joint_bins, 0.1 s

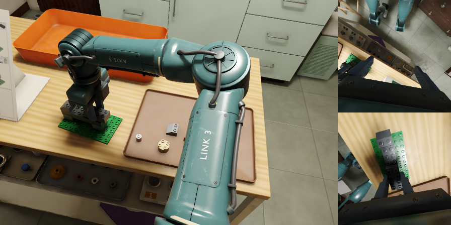R joints 111 27 -113 90 -72 78 -2, 495 -120 71, 0 0 -100, 86 -51 0, 30. L joints 121 39 -88 117 121 -98 81, 332 119 217, 0 0 -100, 0 100 0, 110. Torso joints 269. Base. Camera 57 -202 589, 61 -17 -78, -19 -98 7

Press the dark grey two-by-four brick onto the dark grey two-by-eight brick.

128 128 128 129 127 127 128 0 128 128 128 128 128 128 128 255 128 128 128 128
